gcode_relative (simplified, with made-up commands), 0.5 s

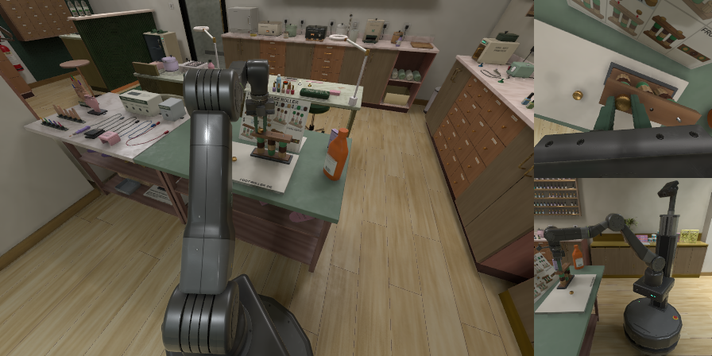R 582 -429 150, 0 0 -100, -42 -91 0, 23. Base. Head -32 43. Camera -97 -45 594, 62 -38 -68, -52 -85 0

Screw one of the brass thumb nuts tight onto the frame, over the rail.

G91 G1 X-0.4 Y0.3 Z0.3 A0.2 B0.0 C-0.1 S33.4
